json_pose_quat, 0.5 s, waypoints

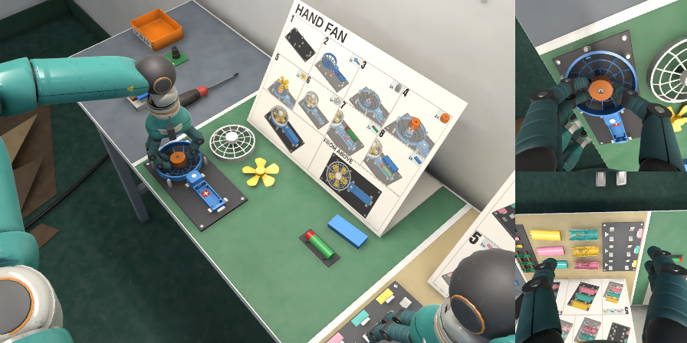R 423 -118 214, 0 0 -100, 0 100 0, 126, tips 0 -75 146, 12 74 147, -12 74 147. L 454 513 37, 0 2 -100, 92 -40 -1, 36, tips 0 27 145, 12 -26 146, -12 -26 146. Base. Camera 190 -123 814, 37 49 -79, 76 -65 -5
{"right": {"position": [0.423, -0.118, 0.214], "rotation": [0.000, 0.000, 1.000, 0.000], "gripper": 0.126, "thumb": [0.000, -0.075, 0.146], "index": [0.012, 0.074, 0.147], "middle": [-0.012, 0.074, 0.147]}, "left": {"position": [0.454, 0.513, 0.037], "rotation": [0.010, -0.835, -0.549, -0.004], "gripper": 0.036, "thumb": [0.000, 0.027, 0.145], "index": [0.012, -0.026, 0.146], "middle": [-0.012, -0.026, 0.146]}, "base": [0.000, 0.000, 0.000]}

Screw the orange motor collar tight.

{"left": {"rotation": [0.009, -0.431, -0.902, -0.002], "middle": [-0.012, -0.025, 0.146]}}
